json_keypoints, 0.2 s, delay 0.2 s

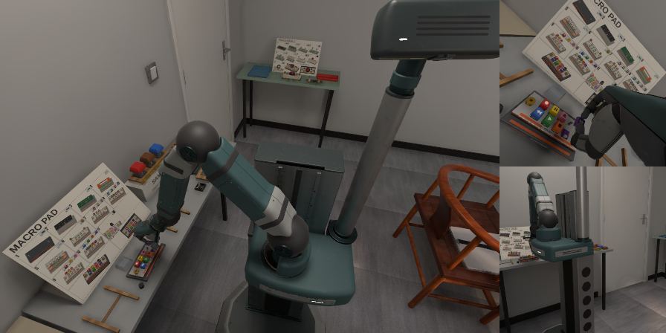R 18 -508 824, 0 -5 -100, -12 -99 5, 5, tips 18 32 107, 18 60 108, 6 45 63. Base. Camera 479 -19 1691, -74 -16 -65, -21 98 1
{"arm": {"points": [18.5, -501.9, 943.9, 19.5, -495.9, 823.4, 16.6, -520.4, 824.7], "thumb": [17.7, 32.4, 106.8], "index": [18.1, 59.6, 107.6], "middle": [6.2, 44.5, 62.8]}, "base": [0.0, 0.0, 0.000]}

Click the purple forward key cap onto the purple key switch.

{"arm": {"points": [18.4, -500.5, 934.8, 19.1, -496.8, 814.4, 16.7, -516.7, 815.5], "thumb": [17.8, 40.3, 102.8], "index": [19.2, 53.2, 104.5], "middle": [6.3, 44.5, 62.7]}, "base": [-0.3, 0.0, 0.000]}
